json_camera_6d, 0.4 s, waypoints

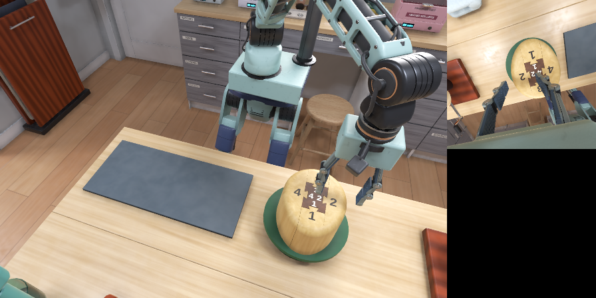R 254 90 602, 0 67 74, -94 -26 23, 72. Base. Camera 715, 0 -67 -74
{"arm": {"position": [0.254, 0.090, 0.602], "rotation": [-0.346, 0.694, -0.631, -0.938, -0.256, 0.233], "gripper": 0.072}, "base": [0.000, 0.000, 0.000]}

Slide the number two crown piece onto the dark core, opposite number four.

{"arm": {"position": [0.225, 0.037, 0.560], "rotation": [-0.349, 0.687, -0.637, -0.937, -0.257, 0.236], "gripper": 0.072}, "base": [0.000, -0.001, 0.000]}
